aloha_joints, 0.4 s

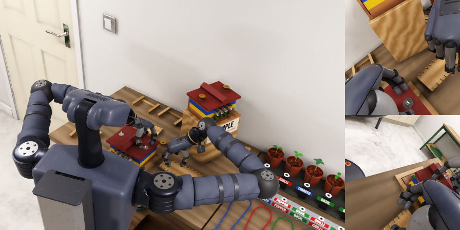R joints 91 69 -87 121 121 -69 -54, 379 -196 93, 0 0 -100, -19 98 0, 36, tips 15 21 124, 24 72 125, 6 72 125, -10 40 66, -22 39 60. L joints 98 27 -91 119 71 -63 69, 430 -54 116, -14 -14 -98, -82 56 3, 35, tips 15 -22 124, 24 -72 125, 6 -72 125, -10 -41 65, -22 -39 59. Torso joints 619. Base. Camera -672 -394 1153, 78 17 -61, 26 -96 7
[1.716, 0.467, -1.594, 2.076, 1.235, -1.093, 1.197, 0.37, 0.015, -0.022, 0.124, 0.024, -0.072, 0.125, 0.006, -0.072, 0.125, -0.010, -0.041, 0.065, -0.022, -0.039, 0.059, 1.589, 1.207, -1.527, 2.111, 2.116, -1.208, -0.939, 0.37, 0.015, 0.021, 0.124, 0.024, 0.072, 0.125, 0.006, 0.072, 0.125, -0.010, 0.040, 0.066, -0.022, 0.039, 0.060, 0.619, 0.000, 0.000, 0.000]

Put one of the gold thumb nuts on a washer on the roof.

[1.726, 0.379, -1.608, 1.824, 1.283, -1.078, 0.943, 0.41, 0.015, -0.020, 0.125, 0.024, -0.074, 0.126, 0.006, -0.074, 0.125, -0.010, -0.041, 0.066, -0.022, -0.039, 0.060, 1.588, 1.208, -1.527, 2.110, 2.116, -1.208, -0.940, 0.38, 0.015, 0.021, 0.124, 0.024, 0.072, 0.125, 0.006, 0.073, 0.126, -0.010, 0.040, 0.066, -0.021, 0.040, 0.059, 0.619, 0.000, 0.000, 0.000]
